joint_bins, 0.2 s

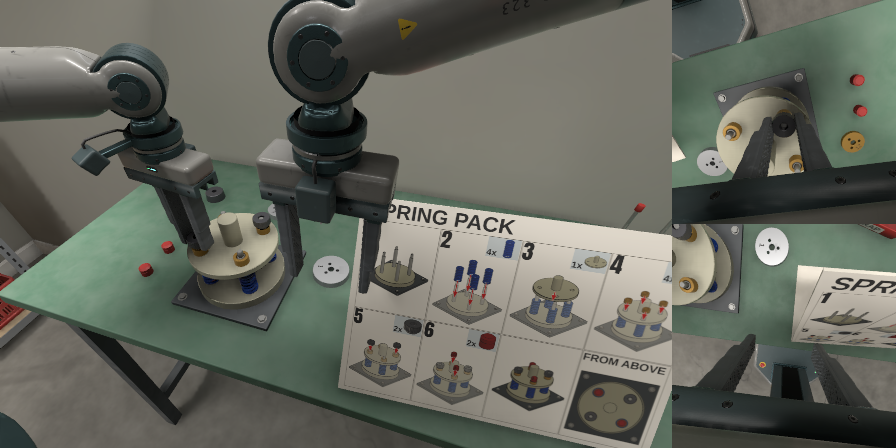R joints 127 1 -100 111 -57 70 -79, 386 113 207, 0 0 -100, 0 -100 0, 80. L joints -49 112 57 128 105 -86 -131, 445 374 139, 0 0 -100, 11 99 0, 31. Torso joints 641. Base. Head 17 41. Camera 135 27 523, 72 22 -66, 29 -96 0

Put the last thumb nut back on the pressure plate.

128 128 128 128 128 128 128 159 130 129 126 128 129 128 152 91 128 128 128 128 128 128
